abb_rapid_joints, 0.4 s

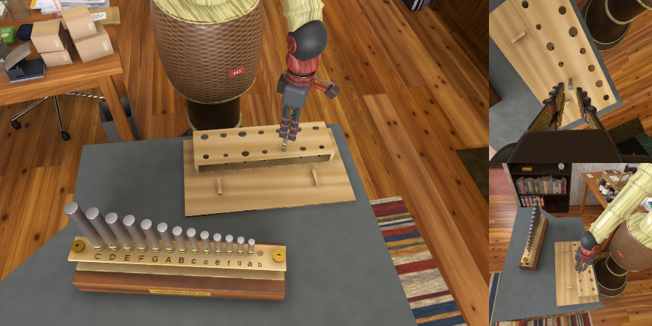R joints 4 15 40 94 0 31 137, 547 -35 154, 0 0 -100, -62 79 0, 25. Torso joints 310. Camera 1012 -478 860, -49 32 -81, 52 85 2
MoveAbsJ [4.0,15.4,40.3,93.5,0.3,30.7,137.5], vmax, fine, tool0;
g_MoveTo 25.1;
Set_torso [309.6];

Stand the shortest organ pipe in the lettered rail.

MoveAbsJ [4.0,18.1,41.7,92.3,0.3,27.8,137.4], vmax, fine, tool0;
